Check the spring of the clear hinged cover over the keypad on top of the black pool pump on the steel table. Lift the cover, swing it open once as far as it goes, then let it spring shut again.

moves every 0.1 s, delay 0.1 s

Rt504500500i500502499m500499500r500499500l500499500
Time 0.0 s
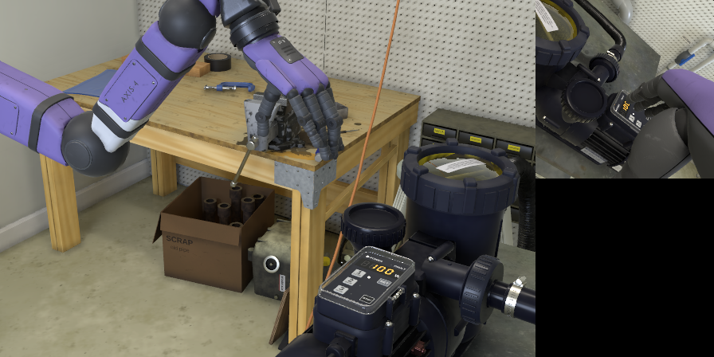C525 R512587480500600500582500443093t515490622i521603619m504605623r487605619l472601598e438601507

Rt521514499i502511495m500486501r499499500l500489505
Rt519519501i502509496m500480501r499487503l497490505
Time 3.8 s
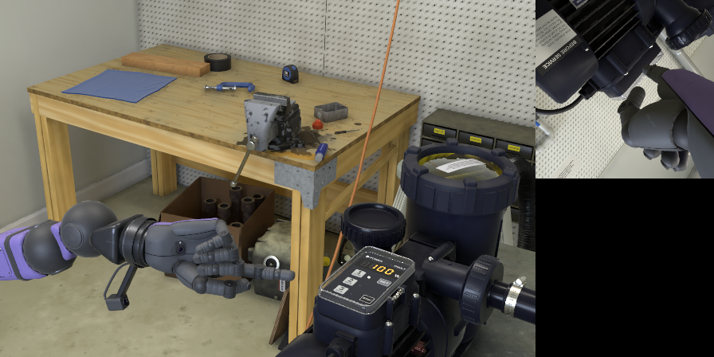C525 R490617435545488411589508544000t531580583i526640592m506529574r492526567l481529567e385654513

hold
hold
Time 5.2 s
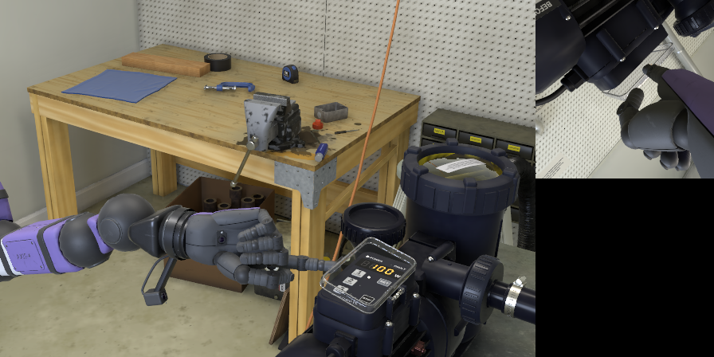C525 R504609431544485412590509543000t531578584i527641591m506529574r492526568l482529565e395648508

R511480479500499500500
R515481473i501500499
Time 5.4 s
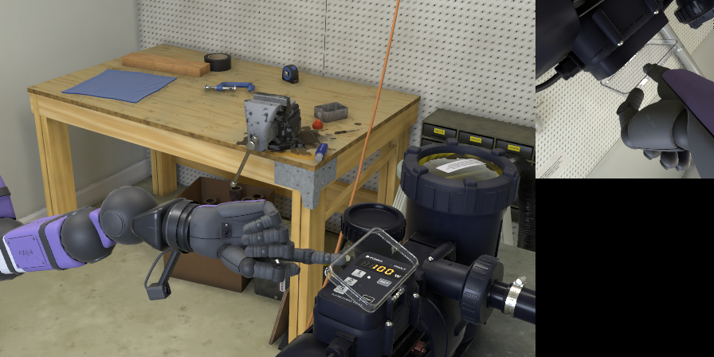C525 R506605428544485412590509543000t531578584i527642591m506529574r492526568l482529565e398645505

R518484470500499500500i500501499
R522490470i498501499
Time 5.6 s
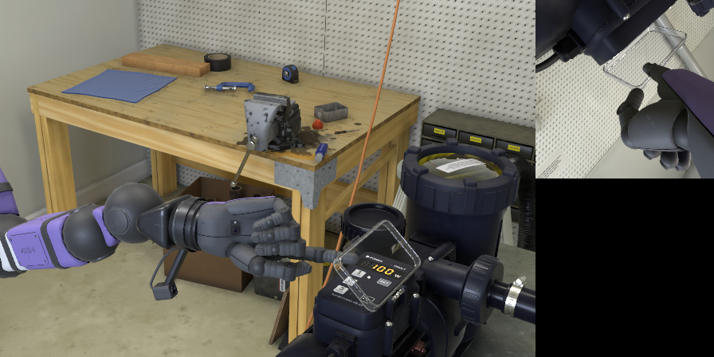C525 R509601422545485412589510544000t531578585i528642590m506529574r492526568l482529565e402641500

R523497469500499500500
R522506471i499501499
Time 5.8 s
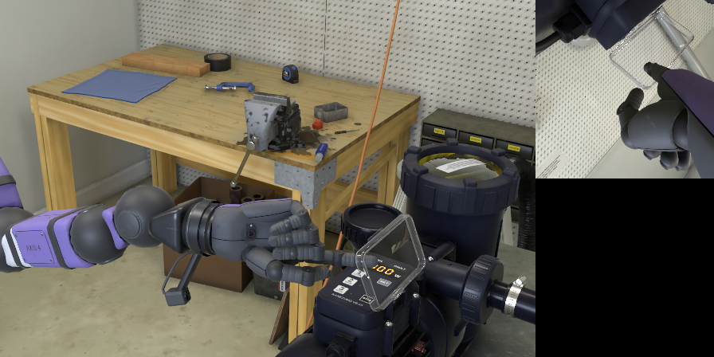C525 R514600415545485412589510544000t531578585i527643589m506529574r492526568l482529565e406635495

R521512475500499500500
R517519481i501500499
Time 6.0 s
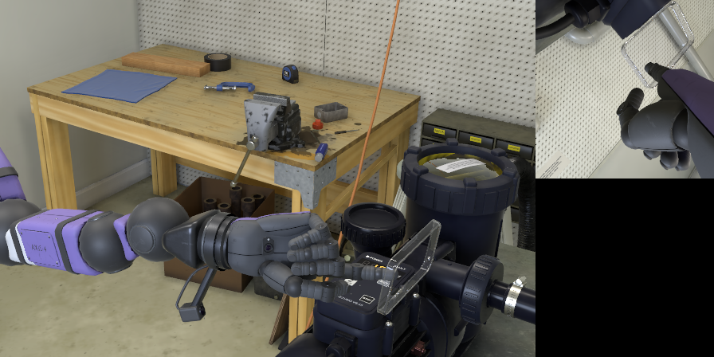C525 R519601409546485412589509545000t531578585i526643588m506529574r492526568l482529565e409630491

R513521486500499500500i502500500
R507523491
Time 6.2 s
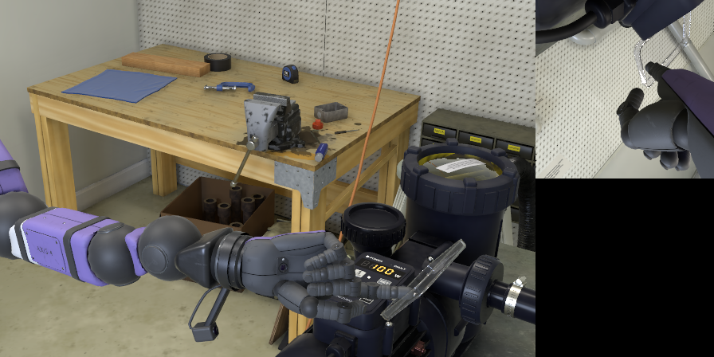C525 R522605406546485413589509545000t531578585i526644588m506529574r492526568l482529565e411625488

R503521495
R501514498
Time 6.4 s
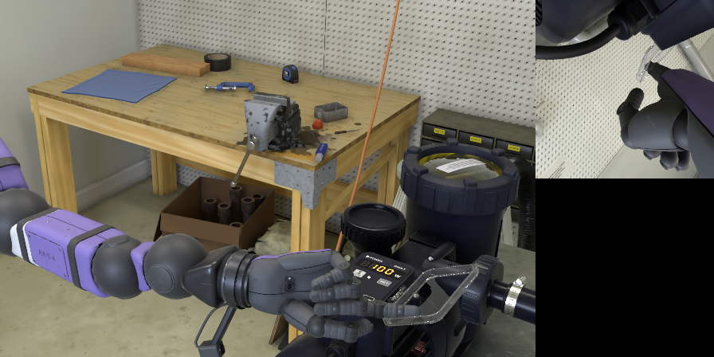C525 R524610404547485413588509546000t531578585i527644588m506529574r492526568l482529565e412623487

hold
R499504500i502500500
